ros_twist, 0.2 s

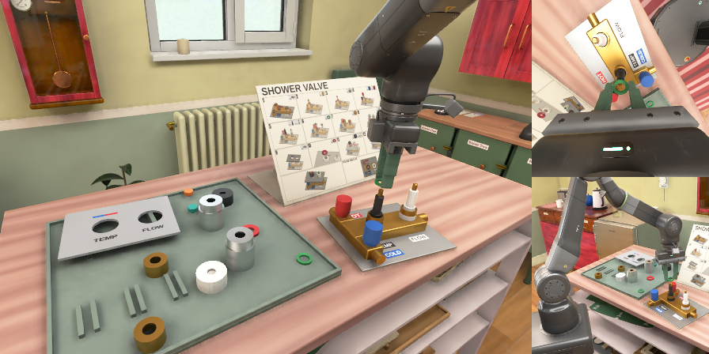R 531 26 142, 0 0 -100, -100 4 0, 29. Base. Camera -36 252 418, 89 1 -45, 3 -100 3

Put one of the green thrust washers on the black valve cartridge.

twist: {linear: {x: 0.001, y: -0.008, z: -0.031}, angular: {x: 0.00, y: 0.00, z: 0.00}}
gripper: {position: 0.023}
cmd_vel: {linear: {x: 0.000, y: 0.000}, angular: {z: 0.00}}
